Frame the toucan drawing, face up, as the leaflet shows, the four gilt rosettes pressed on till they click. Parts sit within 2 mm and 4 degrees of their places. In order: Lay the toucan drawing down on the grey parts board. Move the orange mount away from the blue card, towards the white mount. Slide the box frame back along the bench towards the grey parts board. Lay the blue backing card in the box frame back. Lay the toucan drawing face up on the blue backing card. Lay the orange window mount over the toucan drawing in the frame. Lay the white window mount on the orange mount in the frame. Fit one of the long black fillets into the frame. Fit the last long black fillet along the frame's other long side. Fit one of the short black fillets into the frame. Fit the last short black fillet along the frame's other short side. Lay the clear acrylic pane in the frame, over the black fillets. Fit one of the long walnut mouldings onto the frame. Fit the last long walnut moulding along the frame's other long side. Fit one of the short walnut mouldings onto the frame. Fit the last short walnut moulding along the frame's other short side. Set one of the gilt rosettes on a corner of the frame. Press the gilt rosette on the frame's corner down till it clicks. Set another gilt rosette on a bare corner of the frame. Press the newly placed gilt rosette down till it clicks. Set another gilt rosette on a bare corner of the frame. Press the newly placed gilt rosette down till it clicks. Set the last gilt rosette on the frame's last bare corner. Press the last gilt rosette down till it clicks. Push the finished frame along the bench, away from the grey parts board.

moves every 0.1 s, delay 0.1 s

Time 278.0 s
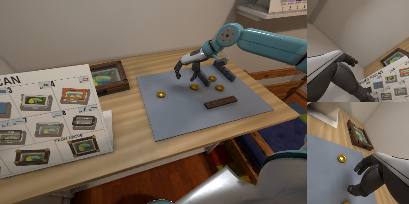C549 R537586366500600502411500545042t515518624i524575625m507575626e612535305 L423489271486595527544531416096t515512623i521394624m504394625e408473175 E472549

R531506486500518500500
R531509486500518500500
R530511485499518500500
R530512485499518500500
R531511486500518500500e513495470
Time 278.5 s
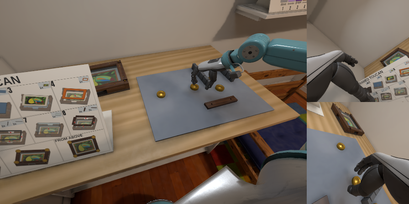C549 R552590359501600501428500570042t515518624i524575625m507575626e620532292 L423489271485595527544531416096t515512623i521394624m504394625e408473175 E472549

R531511486500518500500
R530511486500519501500
R530512486499518500500
R527510488499516500500
R523509490500514500500
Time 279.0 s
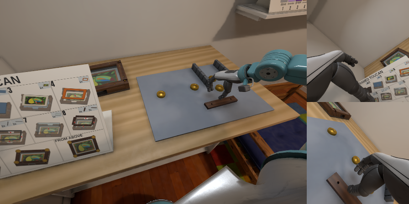C549 R570596351500600500458500591042t515518624i524575625m507575626e626528275 L423489271485595527544531416096t515512623i521394624m504394625e408473175 E472549

R516506492500510500500
R510504495500506500500
hold
hold
hold
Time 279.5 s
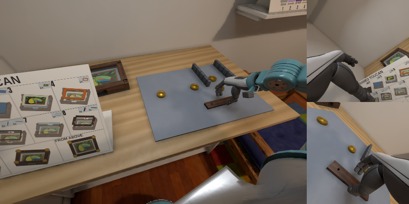C549 R576599348500600500470500595042t515518624i524575625m507575626e626527271 L423489271485595527544531416096t515512623i521394624m504394625e408473175 E472549

R500505500
R500510500
R500513500
R500513500
R500508500
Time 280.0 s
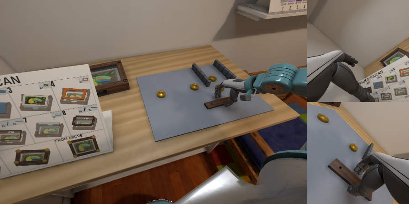C549 R576603348500600500470500595042t515518624i524575625m507575626e626527272 L423489271485595527544531416096t515512623i521394624m504394625e408473175 E472549

R500503500
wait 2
Rt500502500i500498500m500496499
Rt500505500i500496500m500494499
Ri500496500m500494500
Rt500504500i500496500m500495500
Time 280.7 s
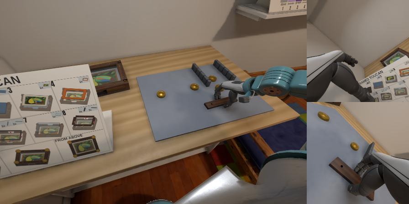C549 R576604348500600500470500595036t515521624i524573625m507571625e626528273 L423489271485595527544531416096t515512623i521394624m504394625e408473175 E472549

Rt500504500i500496500m500495500
Rt500504500i500496500m500495500
Rt500499500i500496500m499500500
Rt500499500i500496500m500501500
Rt500505499i500499500m500497499
Rt501513497i500498499m500494498
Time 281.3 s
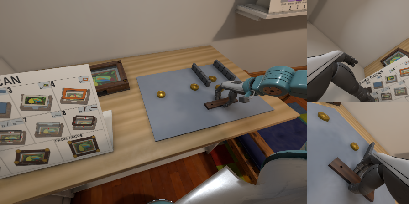C549 R576604348500600500470500595031t515522625i524567625m506568626e626528273 L423489271485595527544531416096t515512623i521394624m504394625e408473175 E472549

Rt502518495i499495498m500491497
Rt502517496i499494498
R500499500
R500495500m499491497
R500490500t501515496
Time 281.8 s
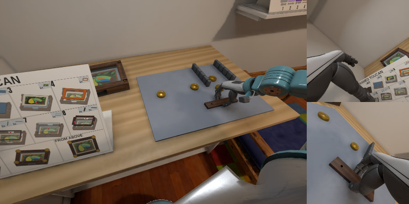C549 R576604348500600500470500595027t516526624i524568625m507567625e626528273 L423489271485595527544531416096t515512623i521394624m504394625e408473175 E472549

R500481500
R500472500e501498491
R500466500e501498490
R499465500e500498493
R500472500
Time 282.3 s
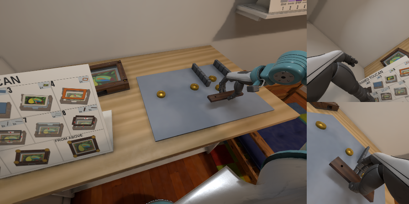C549 R576591348500600500470500595027t516525624i523568625m506567625e626526269 L423489271485595527544531416096t515512623i521394624m504394625e408473175 E472549

R500482500499500500500
R500491500
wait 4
Rt500515496
R500501501
hold
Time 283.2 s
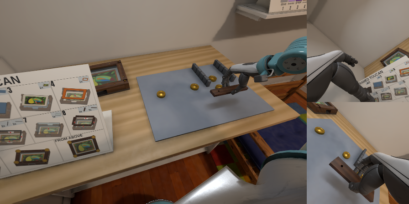C549 R576584348500600500470500595027t515526624i523568625m506567625e627525268 L423489271485595527544531416096t515512623i521394624m504394625e408473175 E472549

hold
hold
B504500504
B515499517
R499500501 B530498535
B544498550
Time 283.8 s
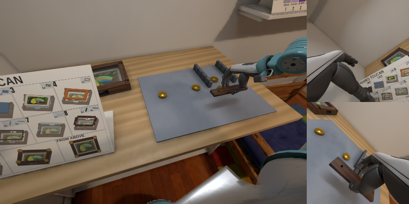C549 R576584349500600500470500595027t515526624i523568625m506567625e626526268 L423489271485595528544531416096t515512623i521394624m504394625e408473176 E472549

B554499560
B557499564
B554499562
B547498554
B535498541
